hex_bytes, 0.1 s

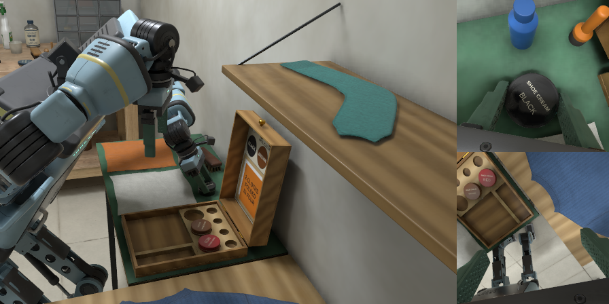R -127 400 856, 0 100 0, -7 0 -100, 110. L -26 769 1302, 51 86 -7, -14 0 -99, 58. Base. Camera 799, 3 44 90, 100 -6 0

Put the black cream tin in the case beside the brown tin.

80080080080080080000081C8027CA7FA80180C845800800800
